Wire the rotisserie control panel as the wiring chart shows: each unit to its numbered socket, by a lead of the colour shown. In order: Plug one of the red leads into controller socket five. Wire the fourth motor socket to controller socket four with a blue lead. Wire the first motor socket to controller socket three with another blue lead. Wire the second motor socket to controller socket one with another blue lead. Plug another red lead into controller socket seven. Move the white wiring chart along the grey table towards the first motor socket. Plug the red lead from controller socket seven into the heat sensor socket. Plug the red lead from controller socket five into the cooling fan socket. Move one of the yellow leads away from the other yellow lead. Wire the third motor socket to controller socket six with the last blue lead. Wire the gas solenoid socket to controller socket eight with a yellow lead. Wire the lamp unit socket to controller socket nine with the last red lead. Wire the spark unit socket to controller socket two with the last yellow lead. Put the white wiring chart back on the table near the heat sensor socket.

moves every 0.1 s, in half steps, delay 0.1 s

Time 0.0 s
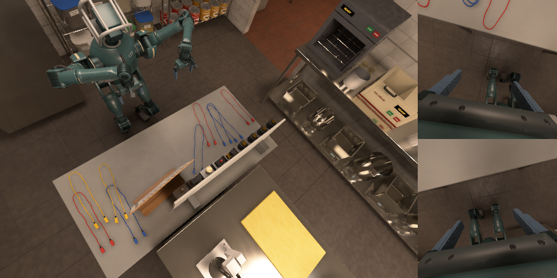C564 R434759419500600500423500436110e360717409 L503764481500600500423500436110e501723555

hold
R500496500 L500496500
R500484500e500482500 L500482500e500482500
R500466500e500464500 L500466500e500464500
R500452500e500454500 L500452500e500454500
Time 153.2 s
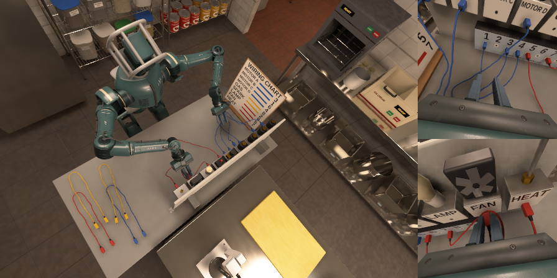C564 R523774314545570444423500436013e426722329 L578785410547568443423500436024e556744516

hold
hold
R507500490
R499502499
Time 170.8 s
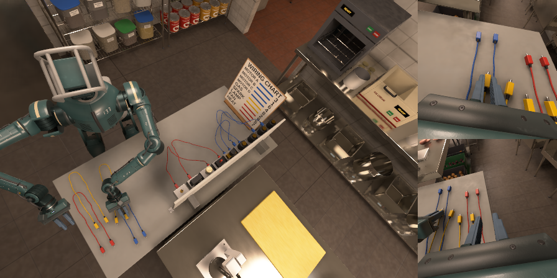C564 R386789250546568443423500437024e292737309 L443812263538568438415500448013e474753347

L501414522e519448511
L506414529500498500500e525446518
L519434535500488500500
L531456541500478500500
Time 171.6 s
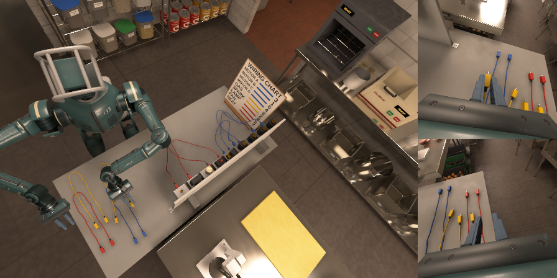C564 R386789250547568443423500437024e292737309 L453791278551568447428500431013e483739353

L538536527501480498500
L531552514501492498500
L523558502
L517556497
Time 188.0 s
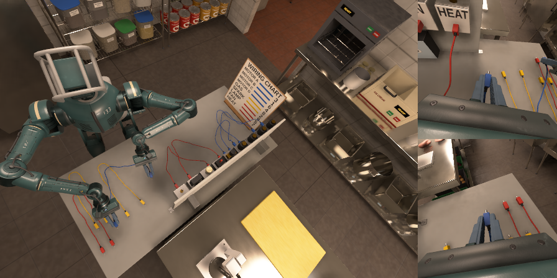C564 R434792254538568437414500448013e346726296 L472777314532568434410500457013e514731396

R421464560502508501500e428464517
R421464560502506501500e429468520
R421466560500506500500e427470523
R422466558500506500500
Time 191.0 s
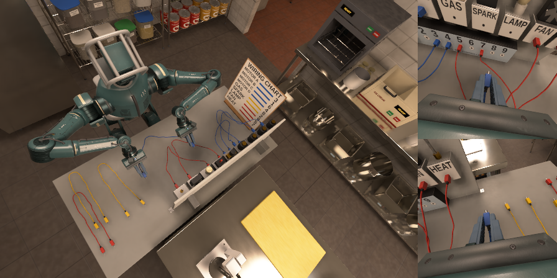C564 R466776315546568443422500437013e372714319 L528777365547568443423500437013e548731452

B497529522
B497525519
B498521516
B499517513
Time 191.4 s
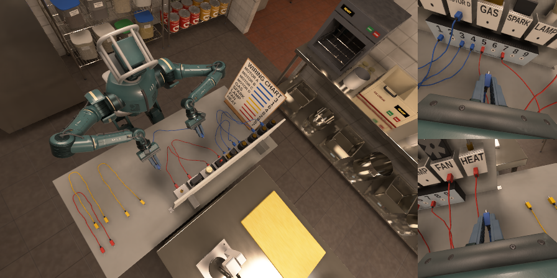C564 R483776328550568446427500432013e392714326 L541776382550568446427500432013e556731473

B499512510
B499507506
hold
hold
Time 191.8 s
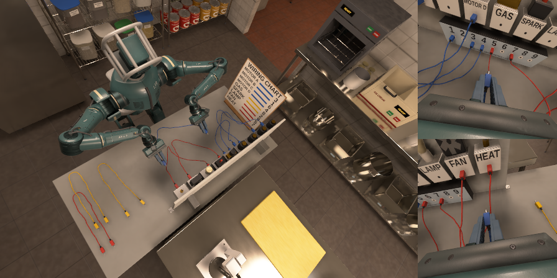C564 R488776331551568447428500431013e396714328 L545776387551568447429500430013e558731478

hold
hold
hold
R526506522 L531498514500502500500
R550512546500502500500 L563498527500504500500
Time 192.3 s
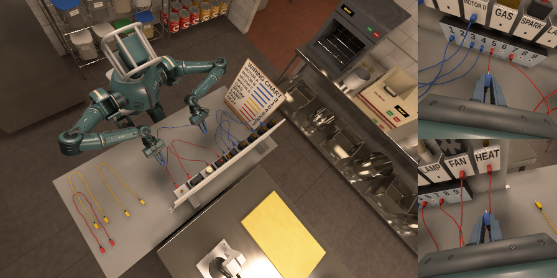C564 R487776331551568447428500431013e396714328 L545776387551568448429500430013e558731478

R572516564500504500500e616480521 L590498540500504500500
R579516571500504500500e625484532 L597498544500506500500
R580518572e624494539 L600496544500506500500
R579518574500502500500e615502545 L601496545500506500500
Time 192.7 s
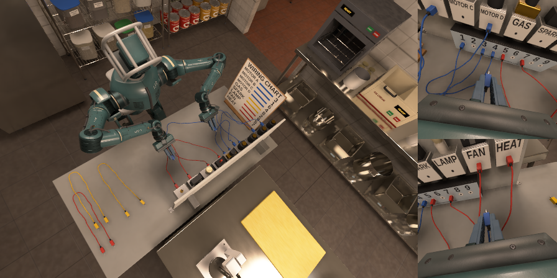C564 R503780345549568446426500433013e425711334 L564776395549568446426500433013e556738500

R580518572500504500500e608508552 L602496541501506499500
R582518574e601516556 L600496535501506499500
R582518574501502499500e594522561 L585498510
R582520571501502499500e587526562 L566498486
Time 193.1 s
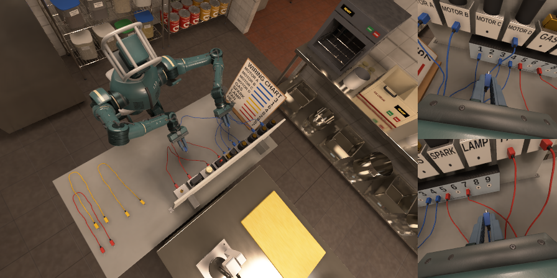C564 R518783358548568444425499434013e442712343 L583775402547568444423500436013e553742508

R587526557501504499500e579534562 L535500481
R591532535e570544557
R591540501e553552537
R586546469e538558518
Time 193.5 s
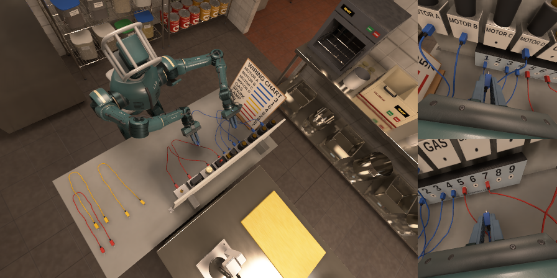C564 R539790371546568444423500436013e462723358 L592775400547568444423500436013e554741505

R577550441e528562505
R570550431e521560501 L500500500
R560542435e517564497
R544534448e511560494
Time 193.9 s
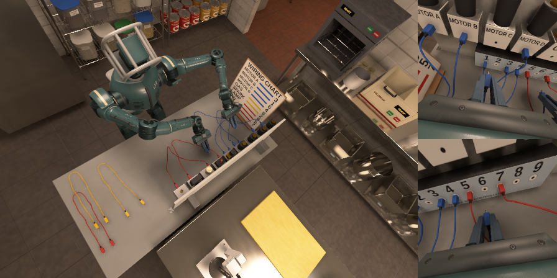C564 R554799361547568444423500436013e467732359 L592775400547568444423500436013e554741505

R524520467
R507506484
hold
hold
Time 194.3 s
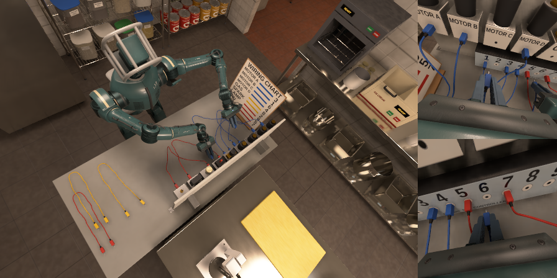C564 R560804355547568444423500436013e468741359 L592775400547568444423500436013e554741505

hold
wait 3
R500500497
hold
hold
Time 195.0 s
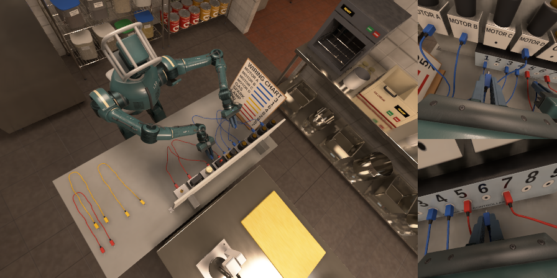C564 R560804354547568444423500436013e468740359 L592775400547568444423500436013e554741505

hold
R503494491
R507488482
R510486476
R511490477
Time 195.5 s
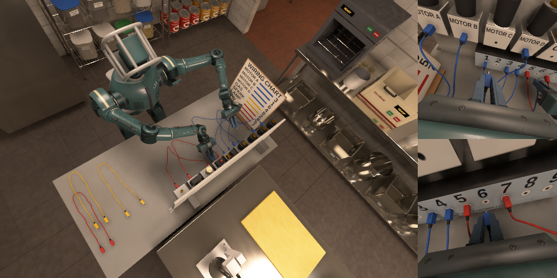C564 R560802352547568444423500436013e468740358 L592775400547568444423500436013e554741505

R512496481
R512500484
R514500486
R514500483
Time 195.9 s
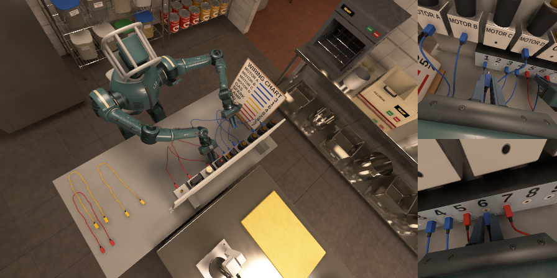C564 R563801348547568444423500436013e468742358 L592775400547568444423500436013e554741505

R517500480
R518500476499500499500
R515500479
hold
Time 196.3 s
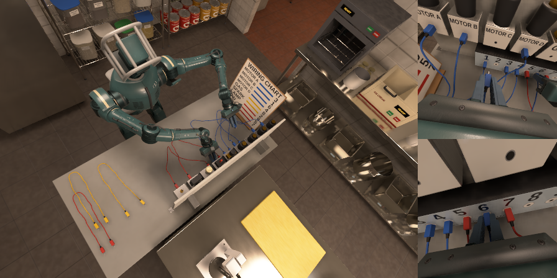C564 R564801346546569444423500436013e469743359 L591774400547568444423500436013e554741505

hold
R504500493
R499502501
R497500503
